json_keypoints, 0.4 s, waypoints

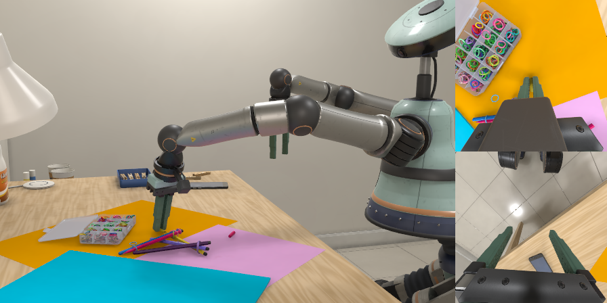R 453 29 124, 0 0 -100, 0 100 0, 80. L 527 548 19, 27 -13 -95, -38 -92 1, 7. Camera -229 1531 417, 49 -85 -17, -87 -50 0
{"right": {"points": [453.2, 29.4, 244.1, 453.2, -20.6, 124.1, 453.2, 79.4, 124.1]}, "left": {"points": [494.4, 563.1, 133.3, 522.2, 535.8, 19.0, 532.5, 560.4, 18.7]}}

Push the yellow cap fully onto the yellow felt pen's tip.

{"right": {"points": [453.4, 29.5, 244.0, 453.3, -20.5, 124.0, 453.4, 79.5, 124.0]}, "left": {"points": [494.8, 563.0, 126.4, 523.8, 538.7, 12.1, 531.5, 557.2, 11.8]}}
